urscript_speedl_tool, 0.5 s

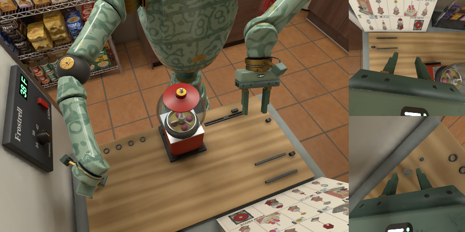R -311 727 206, -35 93 7, 20 0 98, 49. L 219 532 365, 4 82 -57, -100 0 -7, 46. Base. Camera 792, -3 84 55, 100 4 0

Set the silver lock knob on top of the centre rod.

speedl(in_tool([-0.006, 0.002, 0.072, 0.00, 0.02, -0.02]), a=5) # right
rq_move(142) # right
speedl(in_tool([0.000, 0.000, 0.000, 0.00, 0.00, 0.00]), a=5) # left
rq_move(148) # left
set_base([0.000, 0.000, 0.000])
